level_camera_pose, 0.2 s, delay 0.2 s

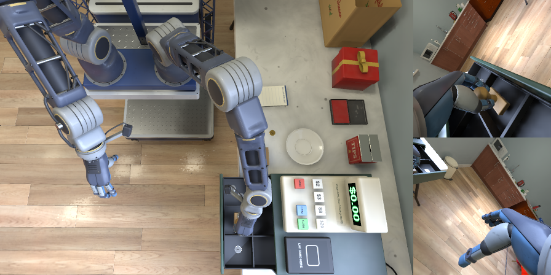R -258 674 62, 0 100 0, 0 0 -100, 81, tips 13 -10 103, 18 89 104, 3 90 105, -11 90 102. L 109 901 -80, 0 100 -1, 22 1 98, 13, tips 13 -25 105, 20 -51 105, 5 -50 105, -8 -34 54. Camera 974, -1 97 24, 100 1 0
R435669266500600500500500400081t500500500i500500500m500500500r500500500 L527725230500600499522501598013t500500500i500500500m500500500r500500500

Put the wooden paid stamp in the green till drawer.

L527712230500600499522501598028t500507499i500493500m500492500r500500501
